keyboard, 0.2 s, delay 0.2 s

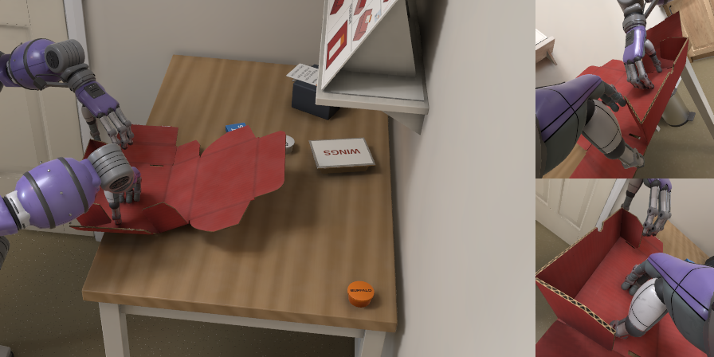R -266 1095 1244, 1 100 0, 3 0 100, 54, tips 16 14 124, 21 83 125, 4 82 125, -13 85 122. L -319 1055 1426, 24 94 -22, -67 33 67, 81, tips 15 1 125, 21 -95 125, 4 -94 125, -12 -95 122. Base. Camera 1892, 3 63 78, 100 -4 0

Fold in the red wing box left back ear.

R> z4 L> r19 w2 i3 e5 j2 x1
